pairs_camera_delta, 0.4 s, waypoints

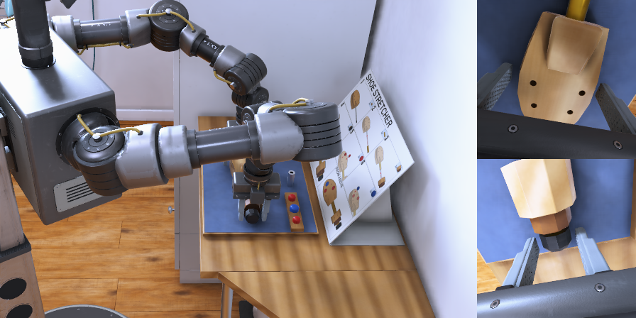R 35 139 1483, -7 79 61, 100 2 10, 46. L 21 3 1659, -4 79 62, -100 1 -8, 104. Base. Camera 1057, 6 -79 -61

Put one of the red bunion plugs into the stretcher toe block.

R: position x=+31 y=-53 z=-40 rotation rx=-0.9 ry=+7.1 rz=+5.4 | L: position x=-31 y=-70 z=-26 rotation rx=+0.1 ry=+0.0 rz=+0.0 | base forward=+0 left=+0 turn_left=+0.0
